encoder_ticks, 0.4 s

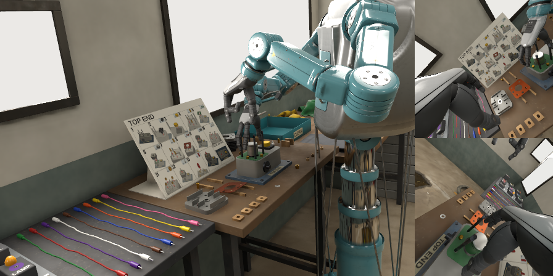R joints 42 24 -66 108 43 -64 11, 372 15 127, -6 3 -100, 51 86 0, 96, tips 15 -12 123, 21 106 124, 4 106 125. L joints 19 59 -11 132 63 -79 14, 391 270 273, 0 0 -100, -87 50 0, 40, tips 15 -9 125, 15 -84 125, 6 -43 74. Torso joints 449. Base. Camera 324 1263 498, 16 -95 -26, -99 -14 -10
2526,2323,1297,3278,2539,1318,2179,96,15,-12,123,21,106,124,4,106,125,2269,2724,1928,3546,2768,1148,2206,40,15,-9,125,15,-84,125,6,-43,74,449,0,0,2048

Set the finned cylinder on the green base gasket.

2596,2325,1323,3344,2595,1231,2227,96,15,-12,123,21,106,124,4,106,125,2269,2724,1928,3546,2768,1148,2206,40,15,-9,124,15,-84,125,6,-43,73,449,0,0,2048
